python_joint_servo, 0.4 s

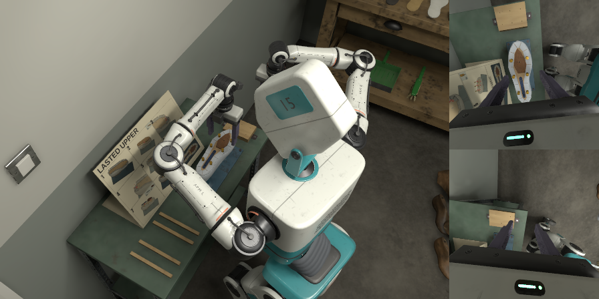R joints 111 63 -93 112 -76 100 -55, 403 -294 187, 1 0 -100, -97 -26 -1, 60. L joints 106 4 -87 84 105 -96 6, 418 -45 194, 1 0 -100, -96 -27 -1, 85. Torso joints 305. Base. Camera -216 607 1359, 41 -43 -81, -71 -70 1
right.servo_j([1.933, 1.099, -1.624, 1.959, -1.321, 1.750, -0.953])
right.gripper.move(0.060)
left.servo_j([1.854, 0.078, -1.520, 1.461, 1.837, -1.670, 0.101])
left.gripper.move(0.085)
torso.move(0.305)
base.move(0.000, 0.000, 0.000)

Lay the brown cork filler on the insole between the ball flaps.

left.servo_j([1.901, 0.164, -1.459, 1.579, 1.904, -1.729, 0.158])
left.gripper.move(0.100)
